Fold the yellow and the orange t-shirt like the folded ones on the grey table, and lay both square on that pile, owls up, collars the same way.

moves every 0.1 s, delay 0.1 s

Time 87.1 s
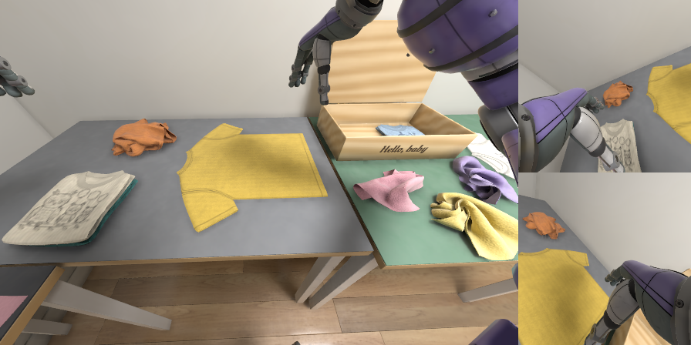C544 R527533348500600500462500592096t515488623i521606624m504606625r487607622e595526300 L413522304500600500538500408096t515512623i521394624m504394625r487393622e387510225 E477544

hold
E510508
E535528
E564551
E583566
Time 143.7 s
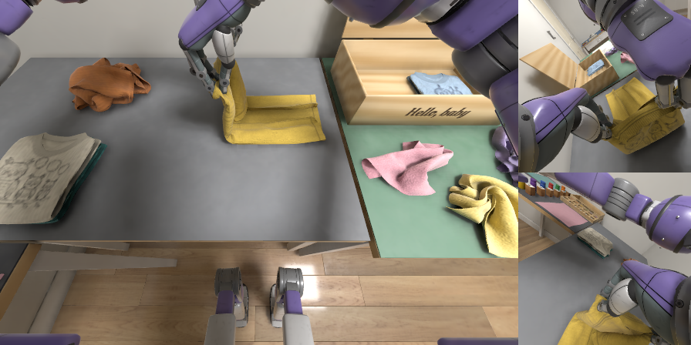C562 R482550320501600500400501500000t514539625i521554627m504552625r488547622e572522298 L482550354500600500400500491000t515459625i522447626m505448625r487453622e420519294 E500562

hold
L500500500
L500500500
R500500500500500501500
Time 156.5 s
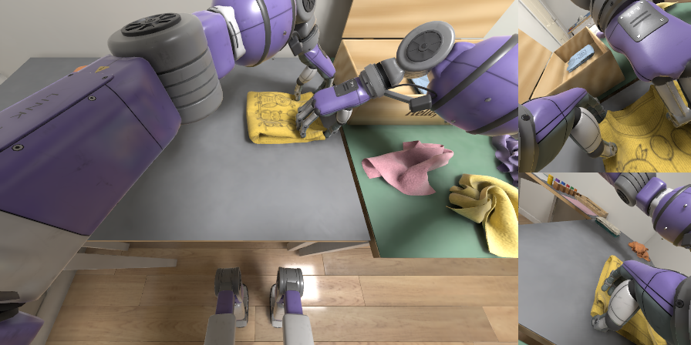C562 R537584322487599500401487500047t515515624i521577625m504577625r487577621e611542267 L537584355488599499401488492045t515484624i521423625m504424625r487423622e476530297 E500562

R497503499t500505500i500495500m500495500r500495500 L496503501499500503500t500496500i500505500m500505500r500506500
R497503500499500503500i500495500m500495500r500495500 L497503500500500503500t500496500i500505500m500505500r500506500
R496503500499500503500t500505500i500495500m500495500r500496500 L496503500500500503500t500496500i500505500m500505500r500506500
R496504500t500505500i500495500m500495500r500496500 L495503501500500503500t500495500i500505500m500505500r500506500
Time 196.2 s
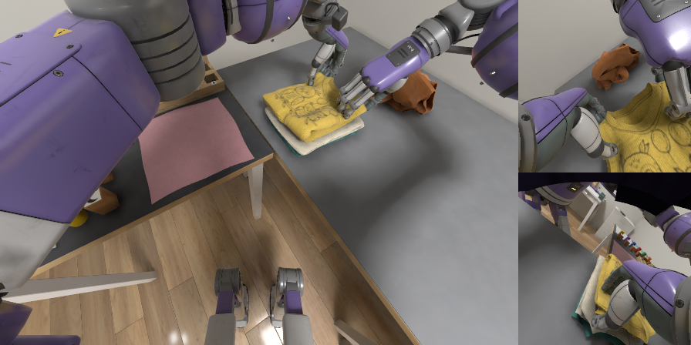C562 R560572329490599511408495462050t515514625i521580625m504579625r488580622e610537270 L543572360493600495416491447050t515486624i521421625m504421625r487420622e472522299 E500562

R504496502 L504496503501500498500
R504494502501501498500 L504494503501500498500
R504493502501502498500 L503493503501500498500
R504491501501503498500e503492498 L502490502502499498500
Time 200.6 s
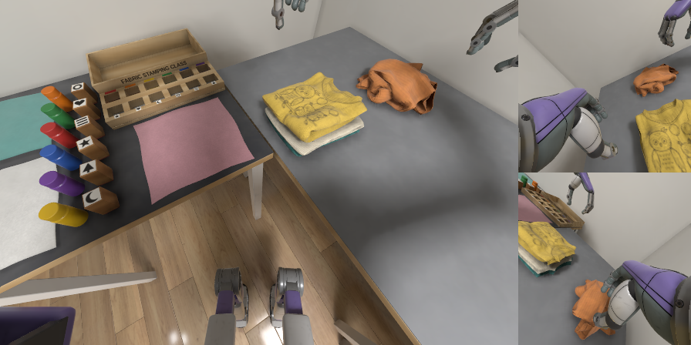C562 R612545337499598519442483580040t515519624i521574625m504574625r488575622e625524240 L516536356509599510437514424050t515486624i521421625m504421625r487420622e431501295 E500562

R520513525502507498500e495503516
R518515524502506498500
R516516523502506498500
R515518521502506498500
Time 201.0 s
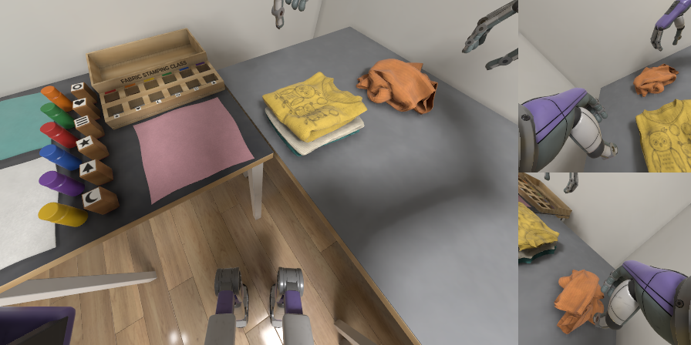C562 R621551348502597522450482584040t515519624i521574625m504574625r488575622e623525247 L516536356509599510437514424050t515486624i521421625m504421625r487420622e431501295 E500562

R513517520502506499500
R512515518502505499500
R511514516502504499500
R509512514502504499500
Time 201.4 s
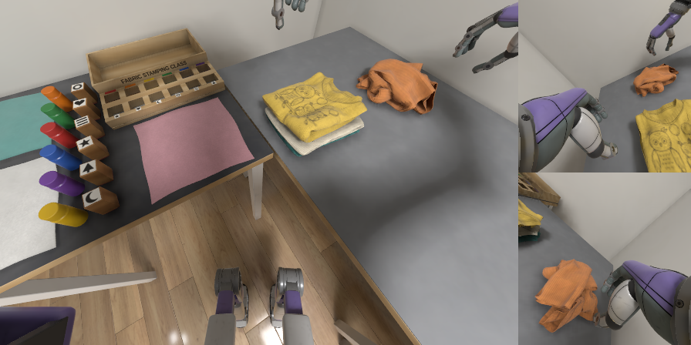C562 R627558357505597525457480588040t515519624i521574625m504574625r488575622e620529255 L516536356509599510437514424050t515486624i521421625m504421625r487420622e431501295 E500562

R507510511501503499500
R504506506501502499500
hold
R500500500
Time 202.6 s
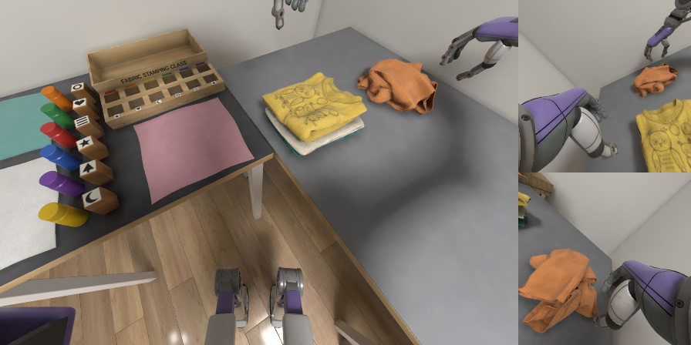C562 R629567362506597525459480589040t515519624i521574625m504574625r488575622e617531260 L516536356509599510437514424050t515486624i521421625m504421625r487420622e431501295 E500562

R499517505499499502500
R499517504499499502500
R499517503
R499516502499499501500
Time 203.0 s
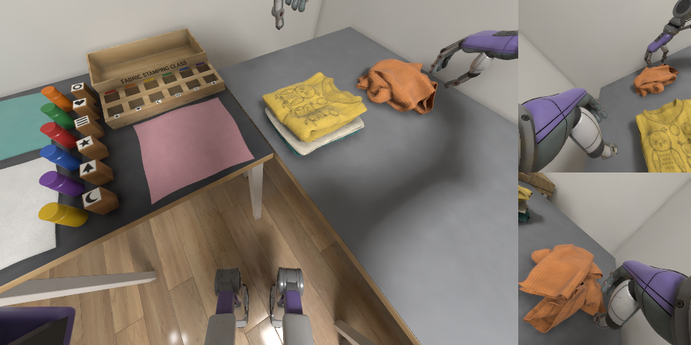C562 R629574364503597524458479588040t515519624i521574625m504574625r488575622e615534263 L516536356509599510437514424050t515486624i521421625m504421625r487420622e431501295 E500562

R499516502
R499514502500500501500
R500512501
R500511501
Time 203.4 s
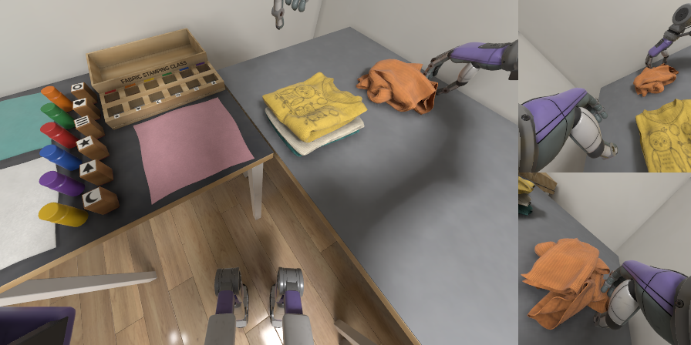C562 R629580365501597524458479588040t515519624i521574625m504574625r488575622e613537265 L516536356509599510437514424050t515486624i521421625m504421625r487420622e431501295 E500562

R500510501499500500500
R499507501
R500504500
Rt500500501
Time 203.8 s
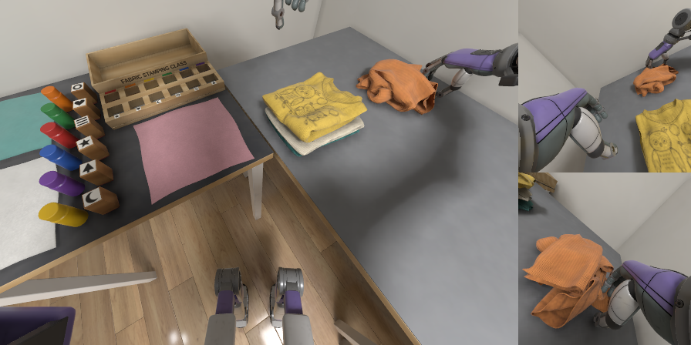C562 R628584365501597523458480589040t515519624i521574625m504574625r488575622e612538267 L516536356509599510437514424050t515486624i521421625m504421625r487420622e431501295 E500562

hold
Ri500500501
Rt501500500
hold
Rt501503500i500496500m500498501r500496500
R499501501501500501500t500505500i500493500m500496501r500494500
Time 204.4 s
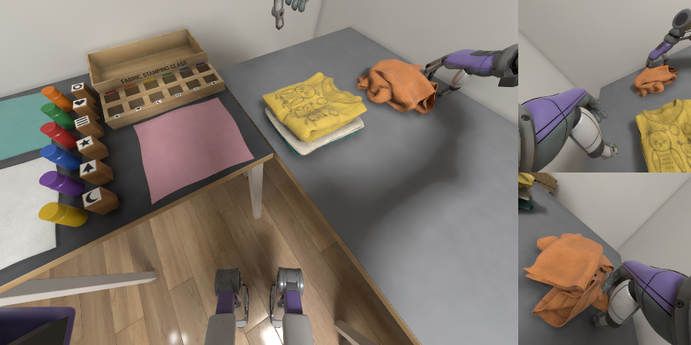C562 R629584365501597523458480589039t515520624i521574626m504574625r488575622e612538267 L516536356509599510437514424050t515486624i521421625m504421625r487420622e431501295 E500562

Rt500505500i500493499m500495500r500494500
R499501502501500501500t500505500i500493500m500494500r500494500
Rt500504500i500494500m500494500r500494500
R499500502502500501500t500504500i500494500m500495500r500494500
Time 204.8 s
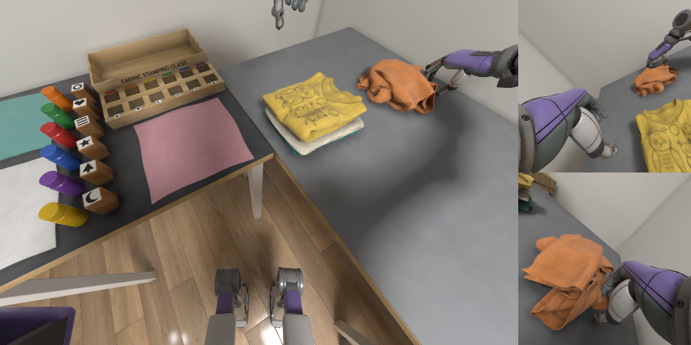C562 R628584365500597524459478588026t515526625i521566626m504568626r488567622e612539267 L516536356509599510437514424050t515486624i521421625m504421625r487420622e431501295 E500562

Rt500505500i500493500m500494500r500494500
R499501501t500505500i500493500m500494500r500494500
R499501501501500500500t500505500i500493500m500494500r500494500
R499501501t500505500i500492499m500494500r500494499
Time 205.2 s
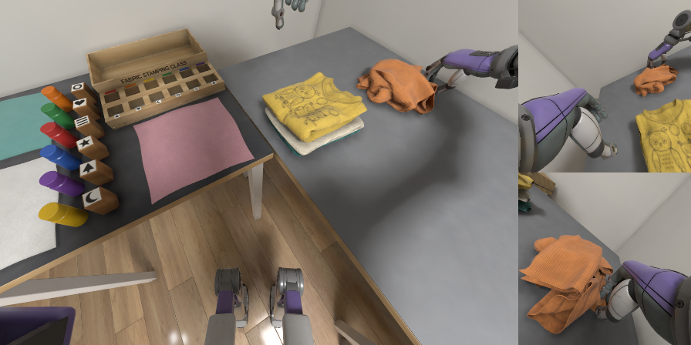C562 R628584366499597526459476588013t515531625i521559626m504560626r488559622e612539267 L516536356509599510437514424050t515486624i521421625m504421625r487420622e431501295 E500562

R500501501501500501500t500505500i500491499m500494500r500494499
R500501501501500501500t500505500i500492499m500494500r500494500
R499501501502500501500t500506500i500493498m500494499
R499501501t500506499m500494499r500495500
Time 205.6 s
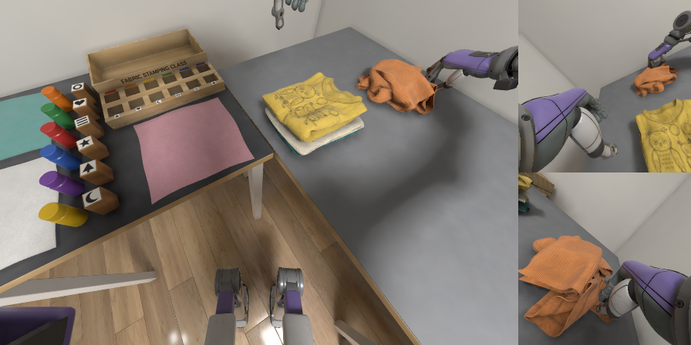C562 R628584367498596528459474587001t515537625i522551626m504553626r487551622e611540267 L516536356509599510437514424050t515486624i521421625m504421625r487420622e431501295 E500562

R499501501t500508500m500494500
Rt500506499i499498499m500499500
Rt502517494i498490496m500497498
R500501501t504529487i497482493m501493496
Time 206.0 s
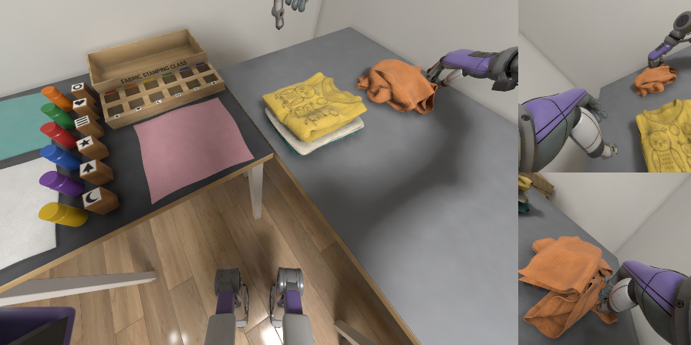C562 R627584367498596529459473587000t514539626i522552626m504548625r487547622e612540266 L516536356509599510437514424050t515486624i521421625m504421625r487420622e431501295 E500562

Rt505536482i497477490m501491495
R500500501501500500500
hold
hold
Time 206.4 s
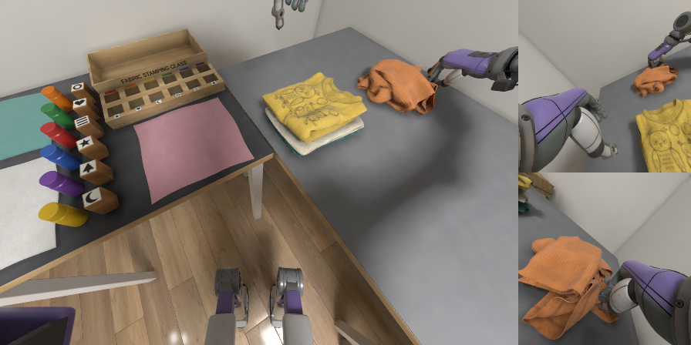C562 R627584367498596529459472587000t513543624i522550626m503546624r487547622e611540266 L516536356509599510437514424050t515486624i521421625m504421625r487420622e431501295 E500562

R500501500
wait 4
R501495498499500500500
R502490496498499499500
R503485495498499499500e505489496
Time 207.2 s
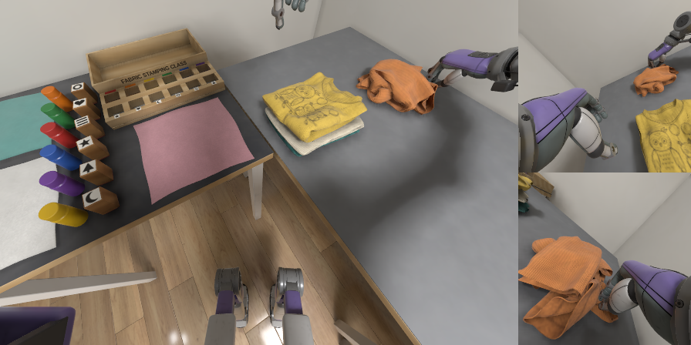C562 R627583367498596529459473587000t513543624i522550626m503546624r487547622e612540266 L516536356509599510437514424050t515486624i521421625m504421625r487420622e431501295 E500562

R503483494498499499500
R505481492498500499500
R505480491497499499500
R505478489497499499500
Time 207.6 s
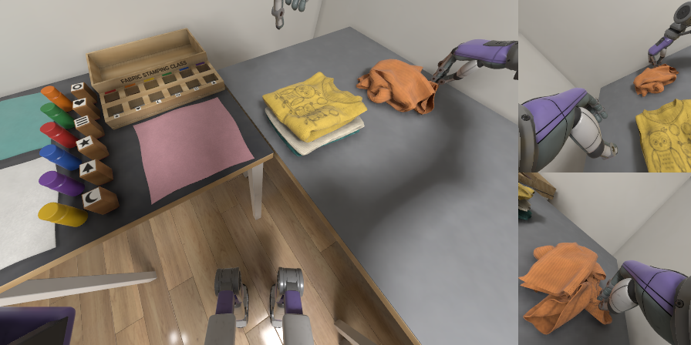C562 R629577364499596526458476587000t513543624i522550626m503546624r487547622e614536264 L516536356509599510437514424050t515486624i521421625m504421625r487420622e431501295 E500562

R505477487497499499500
R506478485498499499500
R506478483498498499500
R506477481498498500500
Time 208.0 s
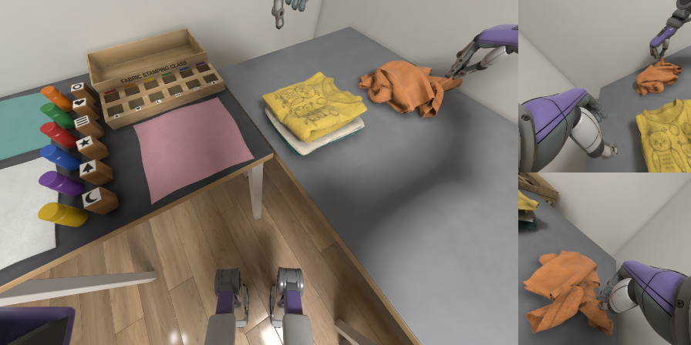C562 R631568359501597522456480588000t513543624i522550626m503546624r487547622e617532260 L516536356509599510437514424050t515486624i521421625m504421625r487420622e431501295 E500562

R506477479498498500500
R506477477498498500500
R505478477497497500500
R505477476
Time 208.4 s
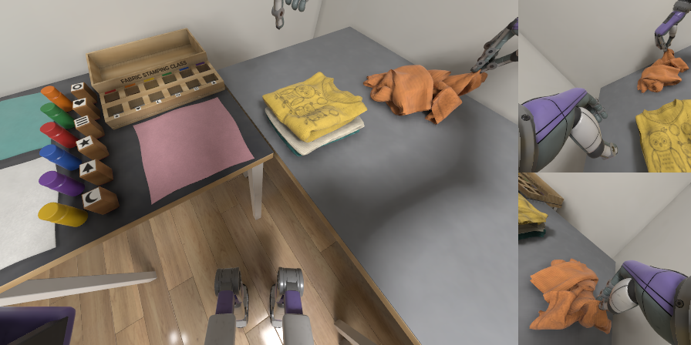C562 R634558350501598520453483587000t513543624i522550626m503546624r487547622e620528254 L516536356509599510437514424050t515486624i521421625m504421625r487420622e431501295 E500562

R504478477498498500500
R504477477498498499500
R502477479498498499500
R501477480498498500500
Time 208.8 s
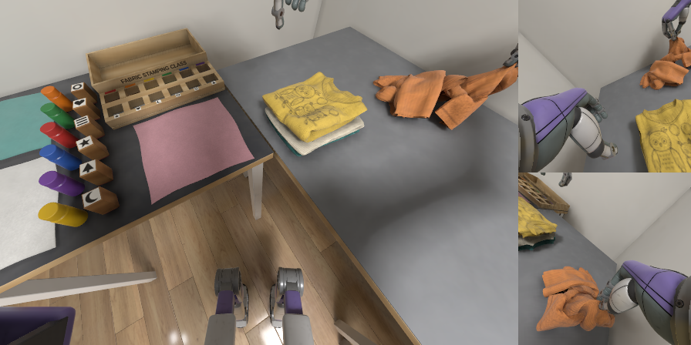C562 R635549340501599517450485586000t513543624i522550626m503546624r487547622e623525248 L516536356509599510437514424050t515486624i521421625m504421625r487420622e431501295 E500562

R501477480498499500500
R500478481498499500500
R499480482498499500500
R498481483498498500500
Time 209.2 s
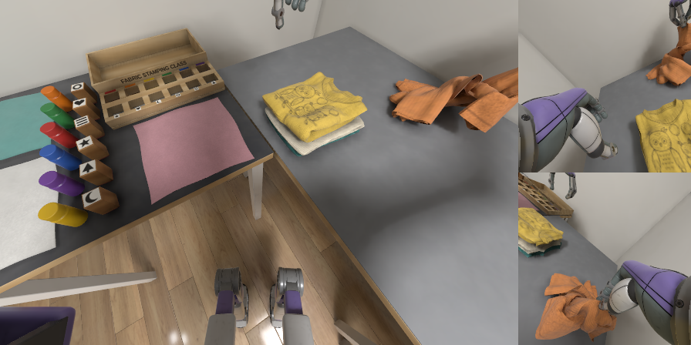C562 R636540332501599515449488585000t513543624i522550626m503546624r487547622e624522243 L516536356509599510437514424050t515486624i521421625m504421625r487420622e431501295 E500562

R499482484498499500500
R498484486
R498486487499499500500
R498487489499499500500
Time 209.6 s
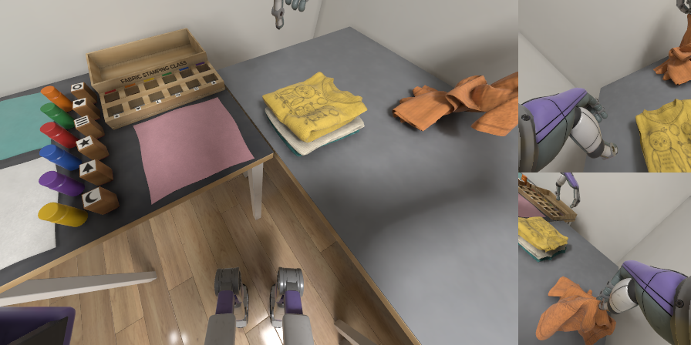C562 R635532325501599512448490585000t513543624i522550626m503546624r487547622e625520241 L516536356509599510437514424050t515486624i521421625m504421625r487420622e431501295 E500562

R499490491
R499494495499500500500
hold
hold
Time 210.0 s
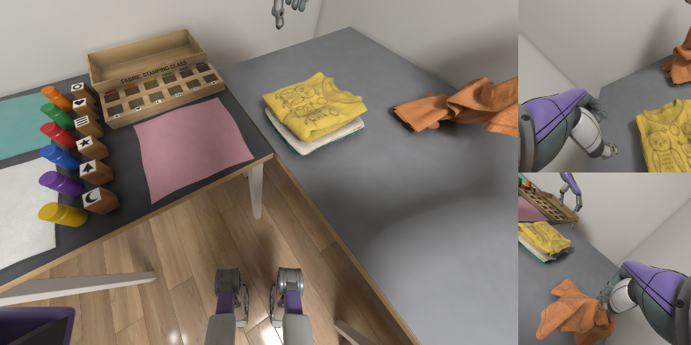C562 R635528321501599511447491584000t513543624i522550626m503546624r487547622e625519240 L516536356509599510437514424050t515486624i521421625m504421625r487420622e431501295 E500562

hold
hold
hold
hold
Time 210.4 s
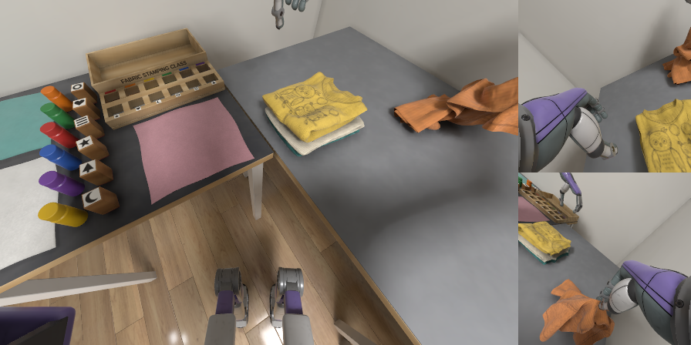C562 R634528321501599511447491584000t513543624i522550626m503546624r487547622e625519240 L516536356509599510437514424050t515486624i521421625m504421625r487420622e431501295 E500562

hold
hold
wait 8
R500498500e500497500 L500498500
R500494500e500494500 L500494500501500500500e500503501
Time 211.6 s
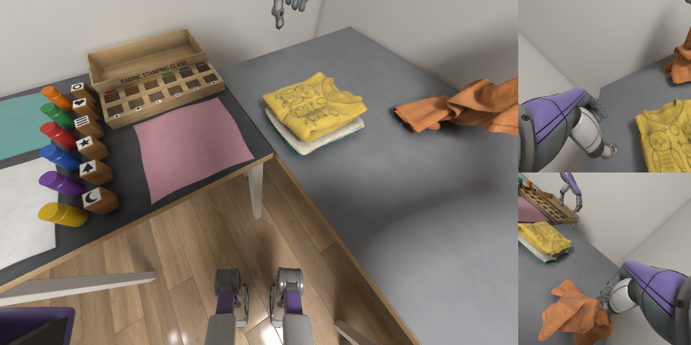C562 R634528321501599511447491584000t513543624i522550626m503546624r487547622e625519240 L516536356509599510437514424050t515486624i521421625m504421625r487420622e431501295 E500562

R500488500e499491501 L500488500e501505503
R500482500e499488503 L499483500e502503503
R500477500e498485505 L500476500e504496502
R500474499501500499500e497484507 L500474499e505494501
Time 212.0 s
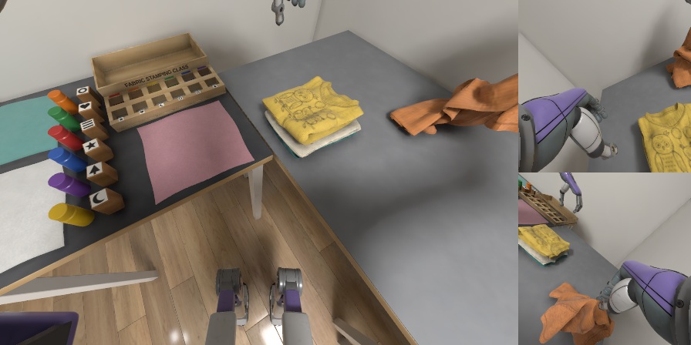C562 R634527323501599511447491584000t513543624i522550626m503546624r487547622e625520242 L516534357509599511437514424050t515486624i521421625m504421625r487420622e432507297 E500562

R500478499e498486506 L500478500e505493501
R499482500500500500500e498487505 L500482500e504492500
R500484500e498486503 L500485500e503491499
R500484500e498486503 L500484500e503491499
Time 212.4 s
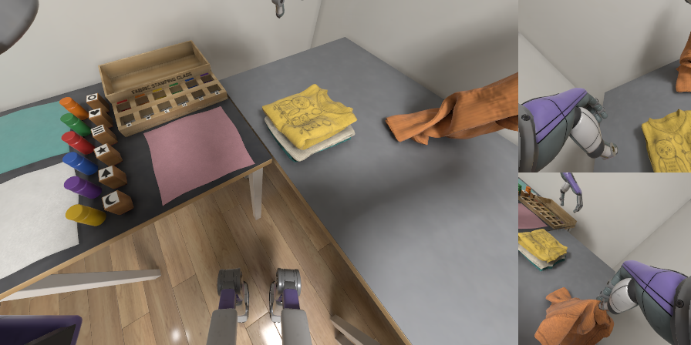C562 R634525324501599512447491584000t513543624i522550626m503546624r487547622e624521245 L516532359509599511437514424050t515486624i521421625m504421625r487420622e434510299 E500562

R500482500e498485503 L500482500e504490499
R500481500e498484503 L501481500e504488499
R500482500e498485502 L500483500e504487498
R500480500e498483503 L500480500e503486498
